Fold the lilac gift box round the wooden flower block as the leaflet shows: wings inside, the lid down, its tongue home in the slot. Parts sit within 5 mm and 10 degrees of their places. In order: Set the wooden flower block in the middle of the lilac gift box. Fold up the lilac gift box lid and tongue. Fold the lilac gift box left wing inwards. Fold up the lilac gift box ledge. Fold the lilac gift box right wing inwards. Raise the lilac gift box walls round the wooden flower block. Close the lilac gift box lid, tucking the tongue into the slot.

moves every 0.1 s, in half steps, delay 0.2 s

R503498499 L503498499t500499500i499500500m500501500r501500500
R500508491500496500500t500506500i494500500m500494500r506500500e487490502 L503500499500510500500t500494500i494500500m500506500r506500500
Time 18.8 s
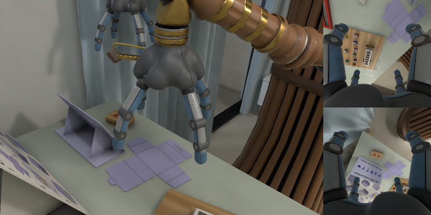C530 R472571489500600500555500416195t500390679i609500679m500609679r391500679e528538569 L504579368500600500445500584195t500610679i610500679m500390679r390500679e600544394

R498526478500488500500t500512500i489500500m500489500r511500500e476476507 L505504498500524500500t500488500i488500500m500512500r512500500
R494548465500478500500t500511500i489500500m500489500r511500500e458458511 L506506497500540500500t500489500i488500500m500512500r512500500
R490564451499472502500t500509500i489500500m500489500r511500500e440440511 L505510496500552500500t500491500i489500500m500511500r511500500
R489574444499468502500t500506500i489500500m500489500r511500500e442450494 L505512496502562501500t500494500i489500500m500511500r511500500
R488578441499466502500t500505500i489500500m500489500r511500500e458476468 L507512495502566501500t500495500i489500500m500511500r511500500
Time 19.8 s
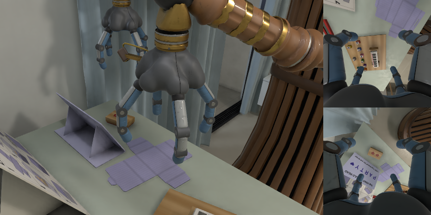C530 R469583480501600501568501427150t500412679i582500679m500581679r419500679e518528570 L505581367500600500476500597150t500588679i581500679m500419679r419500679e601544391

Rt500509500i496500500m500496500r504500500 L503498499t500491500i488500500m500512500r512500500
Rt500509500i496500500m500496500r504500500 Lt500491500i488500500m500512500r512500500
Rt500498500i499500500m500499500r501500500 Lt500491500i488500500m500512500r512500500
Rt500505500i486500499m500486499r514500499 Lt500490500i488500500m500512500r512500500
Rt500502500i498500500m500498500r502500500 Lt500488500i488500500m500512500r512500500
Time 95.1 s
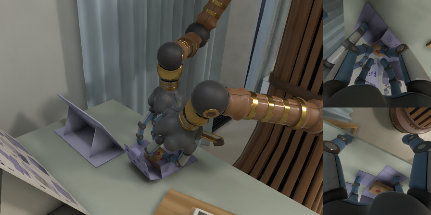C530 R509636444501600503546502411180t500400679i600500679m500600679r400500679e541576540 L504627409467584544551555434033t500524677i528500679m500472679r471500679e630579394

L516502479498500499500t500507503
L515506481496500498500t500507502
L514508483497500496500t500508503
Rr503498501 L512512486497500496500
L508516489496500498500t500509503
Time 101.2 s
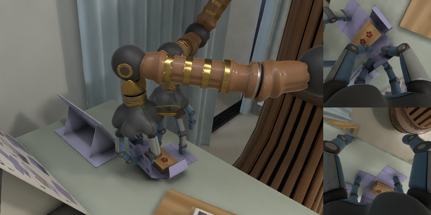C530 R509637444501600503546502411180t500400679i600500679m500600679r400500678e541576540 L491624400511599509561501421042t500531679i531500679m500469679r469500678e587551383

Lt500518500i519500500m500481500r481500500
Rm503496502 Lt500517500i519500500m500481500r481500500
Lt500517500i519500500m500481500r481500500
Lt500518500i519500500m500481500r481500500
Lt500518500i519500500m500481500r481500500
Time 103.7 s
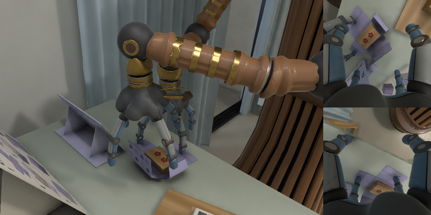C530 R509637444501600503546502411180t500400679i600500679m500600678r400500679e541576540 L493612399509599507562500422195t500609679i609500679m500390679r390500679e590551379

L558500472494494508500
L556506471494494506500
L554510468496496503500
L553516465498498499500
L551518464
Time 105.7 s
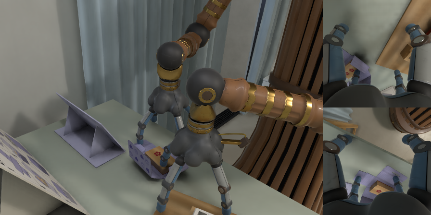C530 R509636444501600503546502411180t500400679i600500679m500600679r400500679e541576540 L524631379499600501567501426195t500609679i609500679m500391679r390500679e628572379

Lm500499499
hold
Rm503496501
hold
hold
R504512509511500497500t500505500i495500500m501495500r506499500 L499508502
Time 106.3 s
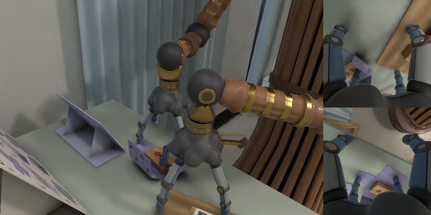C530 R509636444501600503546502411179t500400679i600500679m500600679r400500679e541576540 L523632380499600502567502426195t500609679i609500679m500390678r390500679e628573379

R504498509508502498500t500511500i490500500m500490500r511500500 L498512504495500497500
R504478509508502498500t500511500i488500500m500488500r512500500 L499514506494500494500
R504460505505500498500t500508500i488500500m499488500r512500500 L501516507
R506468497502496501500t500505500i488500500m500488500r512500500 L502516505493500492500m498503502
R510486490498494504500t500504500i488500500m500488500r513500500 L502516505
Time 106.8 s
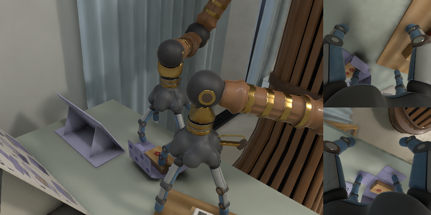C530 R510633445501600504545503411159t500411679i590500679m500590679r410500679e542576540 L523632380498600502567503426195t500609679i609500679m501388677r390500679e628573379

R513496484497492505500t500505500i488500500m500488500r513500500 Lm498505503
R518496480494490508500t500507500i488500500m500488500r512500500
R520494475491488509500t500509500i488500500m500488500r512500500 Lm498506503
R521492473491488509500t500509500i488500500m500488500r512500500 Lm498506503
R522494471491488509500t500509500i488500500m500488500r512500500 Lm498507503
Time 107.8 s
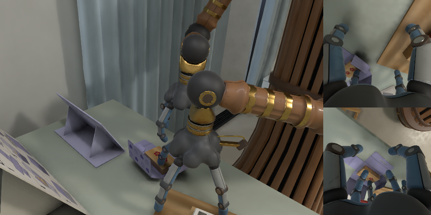C530 R519629431490599493559501419100t500435679i554500679m500554679r446500679e541576538 L523633380497600503567504426195t500609679i609500679m500389678r390500679e628573380

R517522468t500512500i488500500m500488500r512500500
R510528478t500512500i488500500m500488500r512500500
R505528487t500512500i487500500m500488500r512500500 Lm498509504
R501524494t500512500i494500500m500494500r505500500
R501516498t500512500i494500500m500494500r505500500 Lm498510504
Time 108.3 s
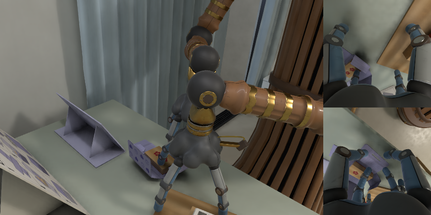C530 R524634422489599493560501420063t500454679i537500679m500537679r463500679e542577531 L523633380497600503567505426195t500609679i609500679m500389678r390500679e628573380

R500508500t500512500i497500500m500496500r504500500
R500508500t500506497i489500496m500487495r513500495
Rt500515492i475500488m500473487r527500487 Lm499510503
Lm499511503
Rt500511495i479500490m500480490r519500490
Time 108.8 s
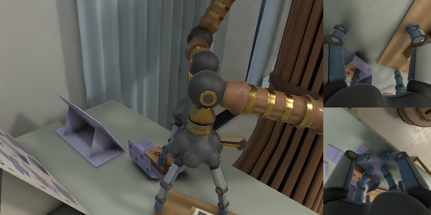C530 R524637421489599492560500420035t500470677i524500677m500525677r475500677e543577530 L523633380497600503567505426195t500609679i609500679m500389679r390500679e628573380

Rt500504499i484501492m500492497r508501497 Lm500512504
Rt500490508i514501506m498520510r480503510
Rt500489507i518501506 Lm502513505
Ri520501507
R499500502t500492504i513500504m500510503r491500503 Lm502514505
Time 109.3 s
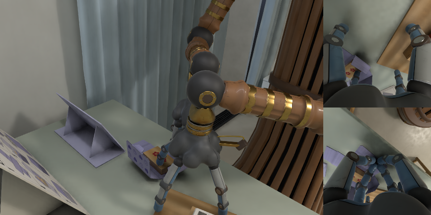C530 R524638422489599492560500420011t500480673i516499674m501511671r490498671e543578530 L522633380497600503567504426195t500609679i609500679m498388678r390500679e628573380

R503496504t500489503i515500503m500512502r492500501
R504488505t500489502i515500503m500512501 Lm503515506
R505484503i513500503m500506501 Lm503516506
R504482502t500500499i503500500m500501500 L505514503
Rt500503499i495500499m500498500 Lm503516506
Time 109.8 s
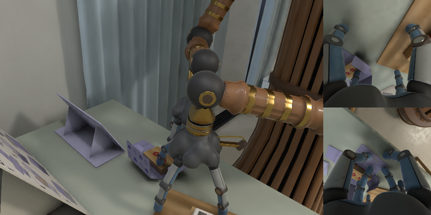C530 R524635422489599492560500420052t500464680i538500680m500535679r467500679e543577530 L522633380497600503567504426195t500609679i609500679m499388678r390500679e628573380

Ri493500498 Lm503517506
hold
Rt500501500 Lm503518506
hold
hold
R499500502 Lm503519506
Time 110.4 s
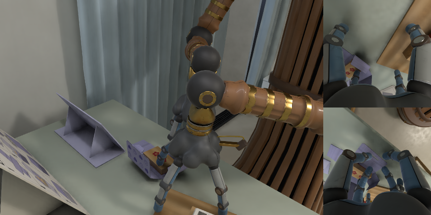C530 R524634422489599492560500420048t500466679i534500679m500534679r466500679e543577530 L522633380497600503568504426195t500609679i609500679m499388678r390500679e628573380

R498500504
Lm504520506
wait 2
R495498502500498500500t500505500i495500500m500495500r505500500 Lm504520506
R488498501500496500500
R491500500 Lm504521506
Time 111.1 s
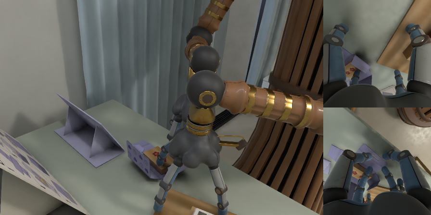C530 R524634422489599492560500420048t500466679i534500679m500534679r466500679e543577531 L522633380497600503568505427195t500609679i609500679m500389678r390500679e628573380

R497504501t500506498i492500497m500491497r509500497
R501508503t500501500i499500500m500499500r501500500
R501510503t500499500r499500500
R502510501 Lm504521506
R502510501
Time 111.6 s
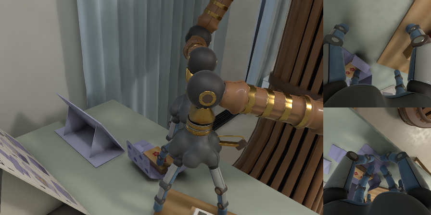C530 R522635422489599492561500421033t500473678i527500678m500526678r474500678e542577531 L522633380497600503568505427195t500609679i609500679m500389679r390500679e628573380

R502510501 Lm504522506
R500508500
R500508500
Ri501500501
hold
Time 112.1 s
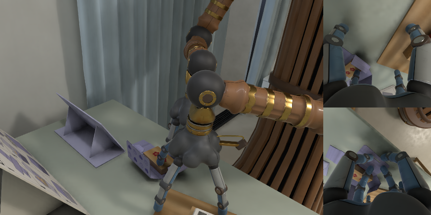C530 R522637422489599492561500421037t500471679i528500678m500528679r471500679e542577531 L522632380497600503568505427195t500609679i609500679m500390679r390500679e628573380

hold
R495504497i502500502
R490502493t500501501m500501501 Lm504522506
R489502492
R489502492m500501500 Lm504523506
R492502494
R495502497t500499500
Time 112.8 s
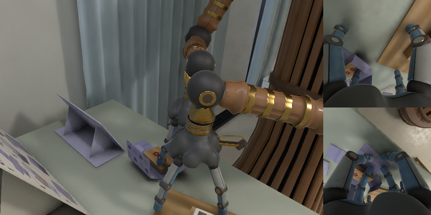C530 R521636421490599492561500421038t500471679i528500679m500529679r471500679e541576530 L522633380496600503568505427195t500609679i609500679m500390679r390500679e628573380

hold
R496504498
Ri498500500
Ri497500500
Ri496500499
hold
Ri495500499 Lm504523506
R496502498498500504500
R498500499495500504500i494500498
R498498499494500506500
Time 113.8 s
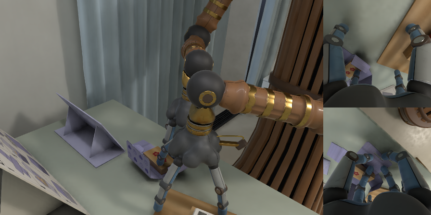C530 R520636420490599492561500421039t500471679i531500680m500529679r471500679e540576529 L522633380496600503568505427195t500609679i609500679m500390679r390500679e628573380

R498496499i493500497
R498494499497500505500i492501497 Lm504524506
R497492501i491501496
R496492500i489501496
R496492498
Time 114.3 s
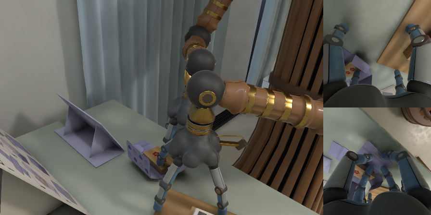C530 R520635420487599490562500421039t500471679i533500681m500529679r471500679e541576530 L522633380496600503568505427195t500609679i609500679m500390679r390500679e628573380

R496492498i488500495
R496490498i487500494
R496490498496500503500i486500494
R495490497i485500494
R493488496495500504500i485500493
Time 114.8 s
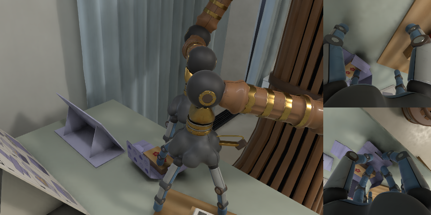C530 R520634420487599490562500421039t500471679i533500681m500529679r471500679e540576530 L522632380496600503568505427195t500609679i609500679m500390679r390500679e628573380

R492486494i484500493
R490486493496502507500i483500492 Lm504524507
R491488495493502510500i482500492
R500494513492500511500i481501492
R507500533491500513500e515506556
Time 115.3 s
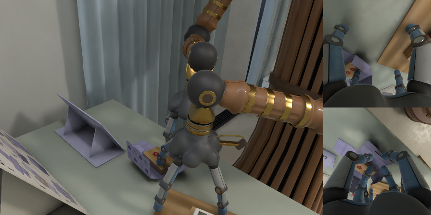C530 R519630420484598488562500421039t500471679i533499680m500529679r471500679e540576531 L522632380496600503568505427195t500609679i609500679m499390679r390500679e628573380

R506510548487502516500i485499493e500494580
R504518552486500517500i505499502e492484587 Lm506523507
R495522543487500516500i512500505 Lm506523507
R489520528489500512500i513500506 Lm506522506
R488512509494500508500
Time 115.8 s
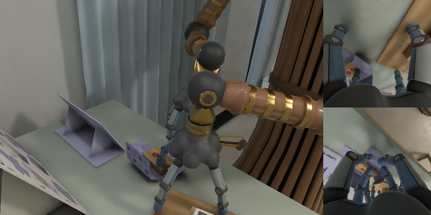C530 R519631428471593478562500421039t500471679i515500673m500529679r471500679e541575547 L522632380496600503568505427195t500609679i609500679m499391679r390500679e628573380

R487502495 Lm507521505
R490494490
R490486490
R488482489 Lm507520505
R488482489
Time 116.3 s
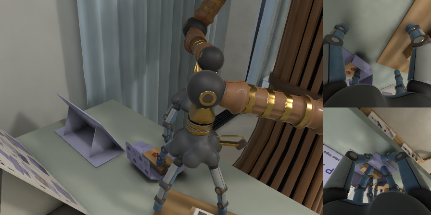C530 R516634430465590473562500421039t500471679i528500679m500529679r471500679e540573553 L522632380496600503568505427195t500609679i609500679m499392680r390500679e628573380

R492490494
R496496498 Lm507520505
hold
hold
R507500495505500496500 Lm508520506
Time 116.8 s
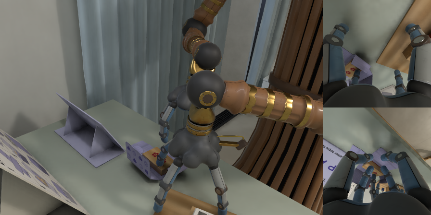C530 R513630428466590473562500421039t500471679i528500679m500529679r471500679e540573551 L522632380496600503568505427195t500609679i609500679m499391679r390500679e628573380

R515500490510498490500
R522502485514498483500e509514450
R527504483516498479500 Lm508519506
R530506482519498478500 Lm508519506
R528506481518498480500 Lm507519505
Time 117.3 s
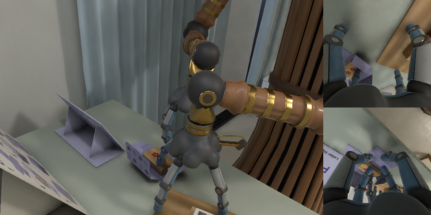C530 R516631426475595480562500422039t500471679i528500679m500529679r471500679e540575545 L522632380496600503569505427195t500609679i609500679m500391679r390500679e628573380

R519516485513500484500
R507526490507500490500
R501526494
R497516496
R495506497
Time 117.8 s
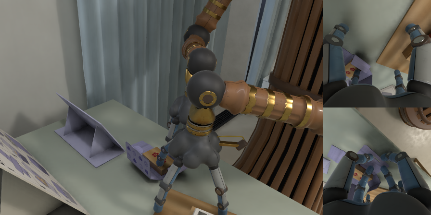C530 R522636422489599492563501422039t500471679i528500679m500529679r471500679e540576531 L522632380496600503569505427195t500609679i609500679m500391679r390500679e628573380

R490504493i501500501m499500500
R487502491i502500501
R489502492t500499500
R491502495
R493502496
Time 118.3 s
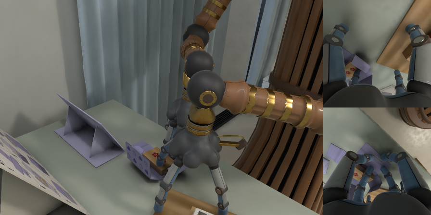C530 R520636420490599492563500422038t500471679i529500679m500529679r471500679e539575529 L522632380496600503569505427195t500609679i609500679m500390679r390500679e628573380

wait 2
Ri497501500
Ri496501500
hold
R497504501i495501499
Ri495501499
R497500501496500503500i494501499
R497496501495500504500
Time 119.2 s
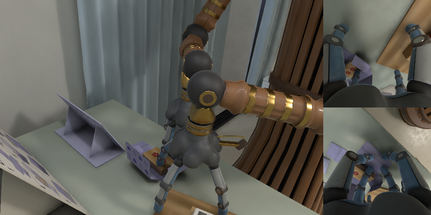C530 R519636420490599492563500423038t500471679i531500680m500529679r471500679e538575528 L522632380496600503569505427195t500609679i609500679m500390679r390500679e628573380

R498494499496500507500i494501498
R498492499496500507500i493500497 Lm507518505
R500490500494500506500i492500496
R499488502494500508500i491501496
R499486502493500510500i490501496
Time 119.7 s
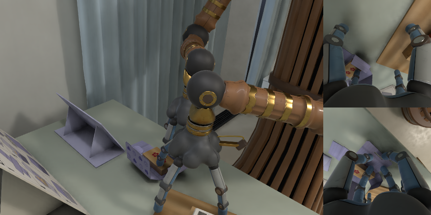C530 R519635420487599490564500423038t500471679i532500681m500529679r471500679e539575530 L522632380496600503569505427195t500609679i609500679m500391679r390500679e628573380

R497486501493502510500i490501495
R496486498494502508500i489501495
R496484498494500508500
R496484498493500510500i488501494
R494484499493500510500i487501494
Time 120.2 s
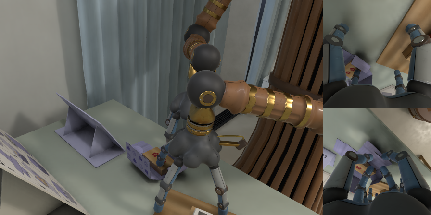C530 R519631420481597485563500423038t500471679i532500680m500529679r471500679e540576533 L522632380496600503569505427195t500609679i609500679m500390679r390500679e628573380

R493484496494500508500i486501494
R489482494494500508500
R489484494494500508500i486500494
R488484493494502508500
R487486491494502508500i486500494
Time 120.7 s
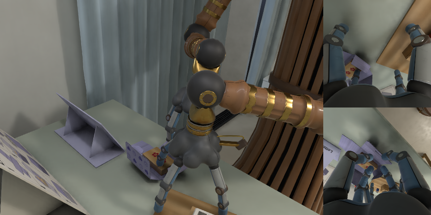C530 R519627419475595480564500423038t500471679i531500679m500529679r471500679e540576536 L522632380496600503569505428195t500609679i609500679m500390679r390500679e628573380

R485488490494500508500i487500495
R485490490493500510500i490501497
R488492496494500508500i495501500
R511500522494500506500i501501503
R531510548494500506500i506500505
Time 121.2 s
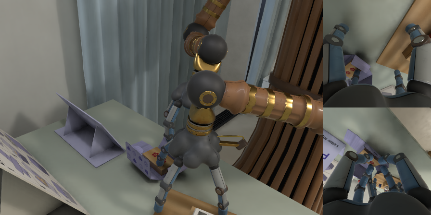C530 R516623417471593476563500423038t500471679i518500673m500529679r471500679e540575537 L522632380496600503569505428195t500609679i609500679m500390679r390500679e628573380

R523526558494500506500i509499504
R500542555i509499503
R485546540i507499502
R481538524500500500500i504500501
R483520507
